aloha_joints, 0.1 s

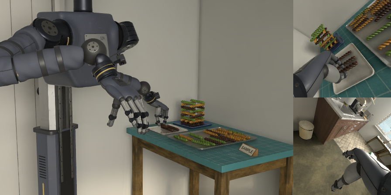R joints 37 69 -36 125 -129 76 -133, 490 -307 284, 0 0 -100, 100 0 0, 96, tips 15 -12 123, 21 106 124, 4 106 125, -13 107 122, -28 104 102. L joints -64 12 55 100 44 -33 22, -2 642 46, 0 0 -100, -40 -92 0, 3, tips 15 -33 124, 16 -58 125, 7 -45 63, -10 -43 56, -22 -42 51. Torso joints 790. Base. Camera 1151 -1181 541, -56 81 -16, 82 57 0
[-1.120, 0.213, 0.964, 1.745, 0.762, -0.583, 0.389, 0.03, 0.015, -0.033, 0.124, 0.016, -0.058, 0.125, 0.007, -0.045, 0.063, -0.010, -0.043, 0.056, -0.022, -0.042, 0.051, 0.651, 1.202, -0.625, 2.181, -2.244, 1.332, -2.326, 1.00, 0.015, -0.012, 0.123, 0.021, 0.106, 0.124, 0.004, 0.106, 0.125, -0.013, 0.107, 0.122, -0.028, 0.104, 0.102, 0.790, 0.000, 0.000, 0.000]

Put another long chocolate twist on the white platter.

[-1.085, 0.215, 0.937, 1.698, 0.745, -0.555, 0.375, 0.00, 0.017, -0.045, 0.121, 0.018, -0.047, 0.122, 0.007, -0.045, 0.063, -0.010, -0.043, 0.056, -0.021, -0.042, 0.051, 0.651, 1.202, -0.625, 2.181, -2.244, 1.332, -2.326, 1.00, 0.015, -0.012, 0.123, 0.021, 0.106, 0.124, 0.004, 0.106, 0.125, -0.013, 0.107, 0.122, -0.028, 0.104, 0.102, 0.790, 0.000, 0.000, -0.001]
